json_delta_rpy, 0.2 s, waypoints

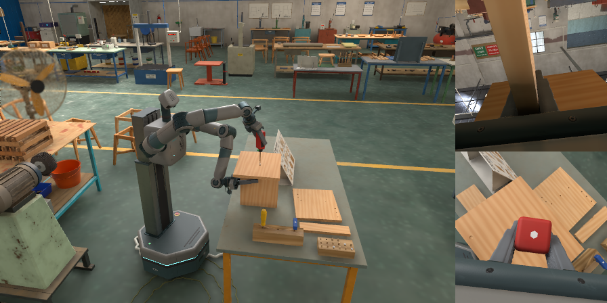R 754 -46 455, 28 42 -86, 83 -55 1, 42. L 732 -61 194, 96 23 18, -23 97 -1, 18. Base. Camera 1262 -1685 1220, -37 82 -44, 92 40 -1

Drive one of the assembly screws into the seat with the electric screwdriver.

{"right": {"position": {"x": 0.3, "y": 0.1, "z": -13.1}, "rotation": {"roll": 0.3, "pitch": 0.7, "yaw": -1.3}, "grip": 0.25}, "left": {"position": {"x": 0.0, "y": 0.1, "z": 4.5}, "rotation": {"roll": 0.5, "pitch": -0.8, "yaw": 0.3}, "grip": 0.00}, "base": {"forward": -0.7, "left": 0.6, "turn_left": 0.0}}
